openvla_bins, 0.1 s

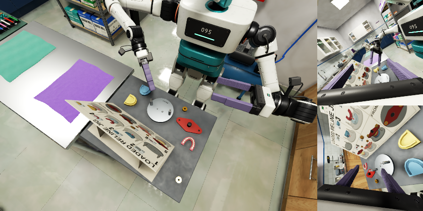R -33 -86 700, 29 94 16, -10 -13 99, 84. L 217 -64 527, -90 -33 29, 43 -53 73, 128. Base. Camera 736, 0 -45 -89

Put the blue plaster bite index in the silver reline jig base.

126 128 133 139 127 140 168 128 128 128 128 128 128 255 128 128 128
